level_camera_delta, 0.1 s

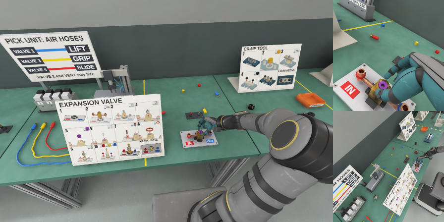R 170 586 424, -39 91 -12, -30 0 95, 14, tips 13 20 104, 13 58 105, 5 36 61. Base. Camera 656, 0 72 69, 100 0 0

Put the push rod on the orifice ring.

R500498500500500500499t500501500i500500500m499500501 B500500500
